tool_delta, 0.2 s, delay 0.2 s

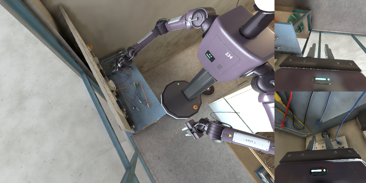R -252 1034 556, -66 75 3, -4 0 -100, 30. L 300 960 19, -26 96 -15, 50 0 -87, 30. Base. Camera 1125, -4 95 32, 100 4 0

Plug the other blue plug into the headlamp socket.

R524500548501503501504 B500500500
